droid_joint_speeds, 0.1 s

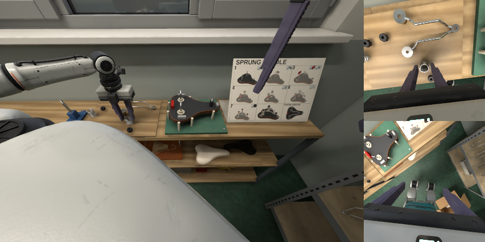R joints 139 7 -99 78 -42 98 -110, 372 10 353, 0 0 -100, 0 -100 0, 128. L joints 84 109 -89 115 90 -86 48, 266 532 47, 0 0 -100, 68 -73 0, 41. Torso joints 277. Base. Camera 130 53 466, 51 46 -73, 67 -75 0

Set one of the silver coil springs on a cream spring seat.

[0.00, 0.00, 0.00, 0.00, 0.00, 0.00, 0.00, 0.00, -0.05, -0.01, -0.09, -0.01, -0.04, 0.13, 0.00, 0.68, 0.000, 0.000, 0.000, 0.00]
